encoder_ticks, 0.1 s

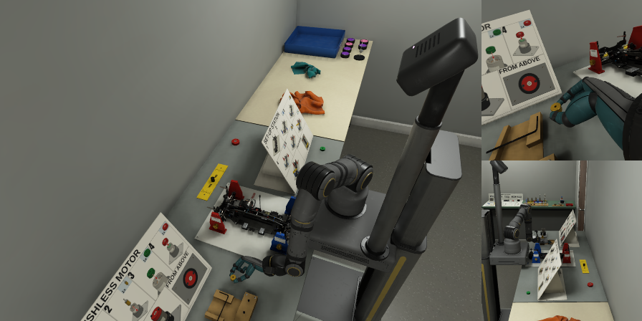R joints -65 52 6 117 59 -65 60, 352 381 46, 51 72 -47, 81 -58 0, 7, tips 13 25 104, 13 51 105, 6 38 53. Torso joints 583. Base. Camera 74 822 1066, 32 -66 -68, -92 -39 -6
1310,2635,2112,3381,2719,1304,2726,7,13,25,104,13,51,105,6,38,53,583,0,0,2048

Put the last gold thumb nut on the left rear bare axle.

1311,2620,2114,3388,2724,1307,2718,0,14,36,101,15,40,102,6,38,52,583,0,0,2048
